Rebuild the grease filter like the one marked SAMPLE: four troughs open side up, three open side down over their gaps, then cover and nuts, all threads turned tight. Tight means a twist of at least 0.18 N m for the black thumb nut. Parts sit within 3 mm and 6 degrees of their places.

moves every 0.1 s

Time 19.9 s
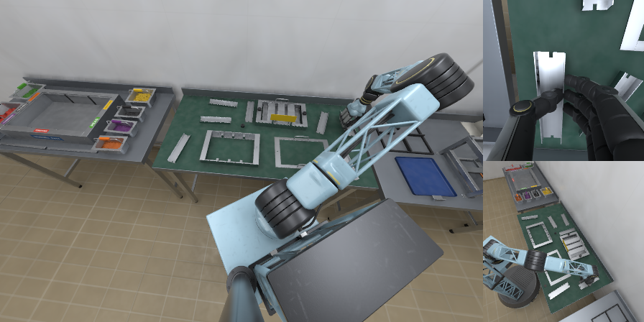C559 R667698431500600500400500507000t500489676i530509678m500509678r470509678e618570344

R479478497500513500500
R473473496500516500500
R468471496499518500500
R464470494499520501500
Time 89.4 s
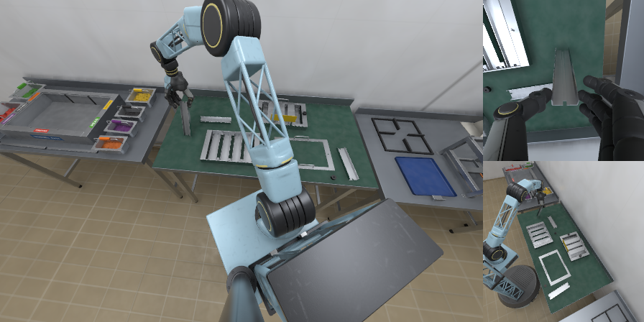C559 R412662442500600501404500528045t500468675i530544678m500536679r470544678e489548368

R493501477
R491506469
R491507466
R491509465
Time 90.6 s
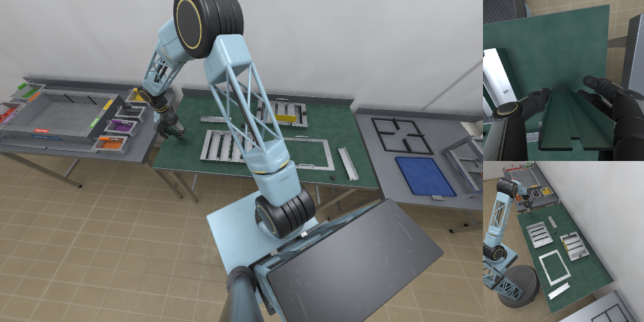C559 R400685401500600500404500528045t500466675i530544678m500534678r470544678e478542357

R493544472i500499500
R494547478m500490498
R495544483
R497534488
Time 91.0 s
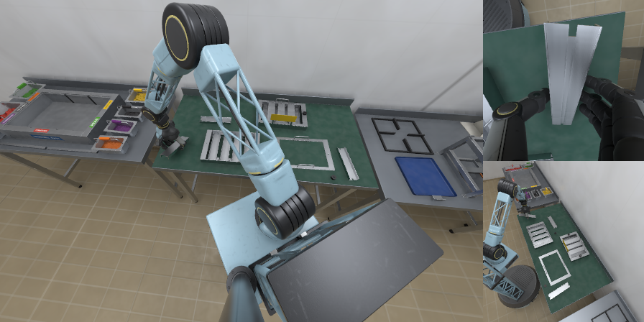C559 R398703392500600500404500528045t500467675i530544678m500535679r470544678e470548357

R498525493
R499513497
hold
hold
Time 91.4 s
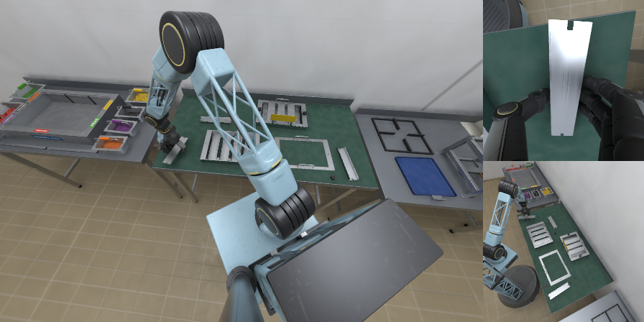C559 R397707391500600500404500528045t500467675i530544678m500535679r470544678e467551358

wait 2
Rt500506499m500492499
Rt500502500m500497500
Rt500499500m500501500
Ri500501500r500501500
Rt500499500i500502500m500501500r500502500
Rm500502500
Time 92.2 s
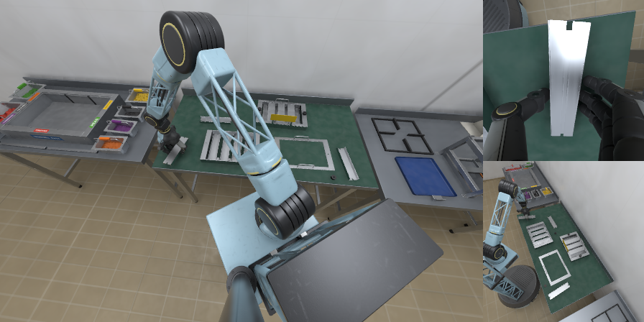C559 R397707391500600500404500528048t500464676i530545678m500536679r470545678e467551358

Rt500497500i500504500m500504500r500504500
Rt500496499m500505500
Ri500502500m500505500r500502500
Rt500499500i500499500m500504500r500499500
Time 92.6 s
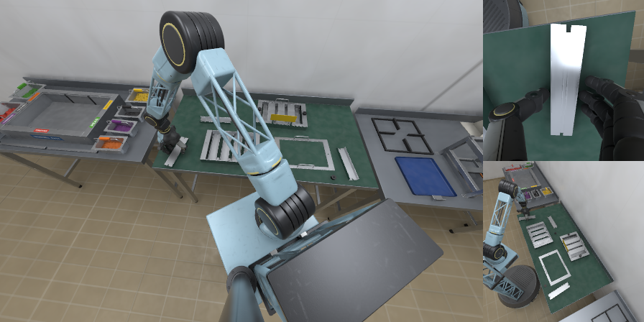C559 R397707391500600500404500528056t500461675i530547678m500541679r470548678e467551358

Ri500498500m500503500r500498500
Ri500497500r500497500
R501499500i500497500r500497500
R501498500i500497500r500497500
Rt500498500i500497500r500497500
Rt500495500r500497500
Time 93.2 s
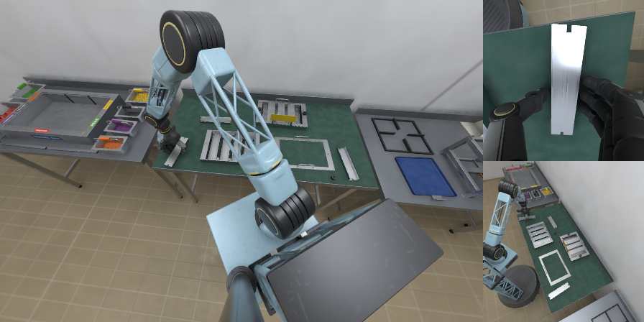C559 R397707391500600500404500528058t500461676i530543678m500542679r470544678e467551358

Ri500498500
Rm500499500
hold
hold
R497499493
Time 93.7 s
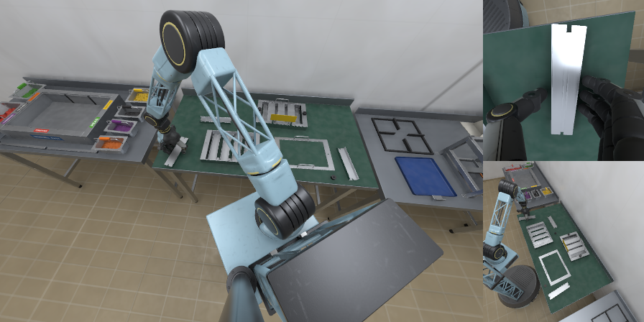C559 R397707391500600500404500528062t500457675i530542678m500542679r470542678e467551358

R494499485
R492499479
R493500480500501500500
R497500488
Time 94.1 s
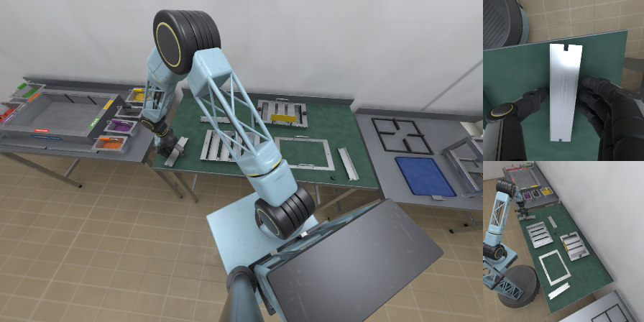C559 R395707384500600500404500528061t500457675i530542678m500542679r470542678e465550355

R499500495
hold
hold
Rt500503501i500496500m500496500r500496500
R500500499t500505501i500495500m500494500r500495500
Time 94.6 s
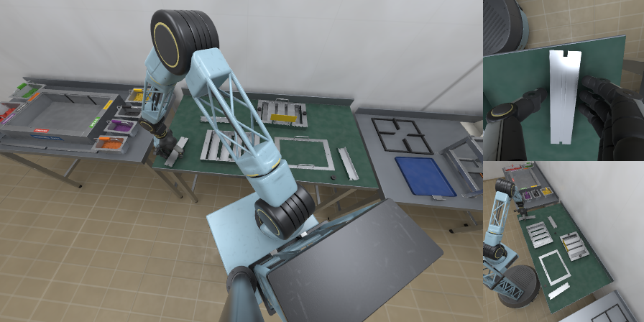C559 R394707383500600500404500529060t500457676i530541678m500541679r470542678e464550354

Ri500495500r500495500
Rt500505500i500494500m500494500r500494500
R500499501t500505500i500494500m500495500r500494500
Rt500504499i500498499m500497499r500498499
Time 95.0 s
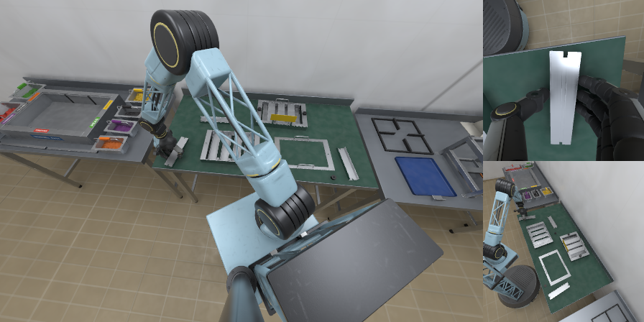C559 R394707383500600500404500529048t500463676i530534678m500534679r470535678e464550354

Rt500510498i500496499m500495499r500496499
Rt500515496i500494498m500492498r500494498
hold
R501499500i500493499m500491498r500493499
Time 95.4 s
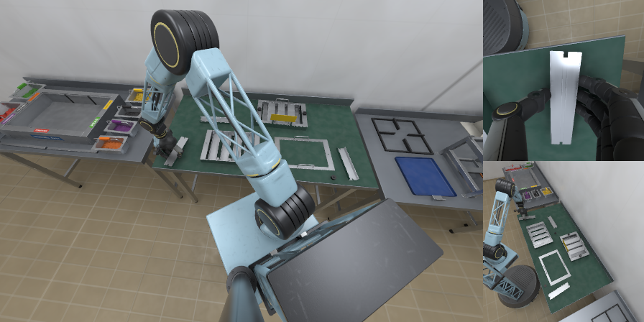C559 R394707383500600500404500529045t500465676i530534678m500534678r470534678e464550354

R501495500t500512497m500492498
R500489500t500511497
R500483500t500510498i500494499r500494499e508491498
R500478500m500493499e510488496
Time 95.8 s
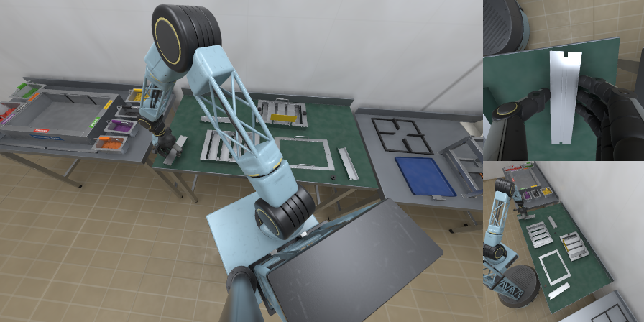C559 R394702383500600500404500529045t500465676i530533678m500533678r470534678e466548354

R501479500t500509498i500495499r500495499e509489496
R500487500m500494499e505494497
Re501499499
Rt500509498
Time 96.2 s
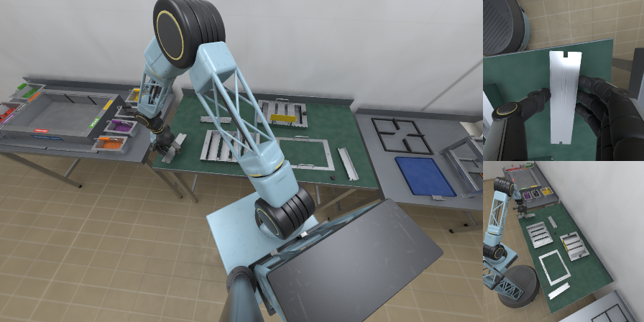C559 R394698383500600500404500529045t500465676i530533678m500533678r470534678e468545352

Rr500496499
Rt500508498i500496499
hold
hold
R507493500500499500500
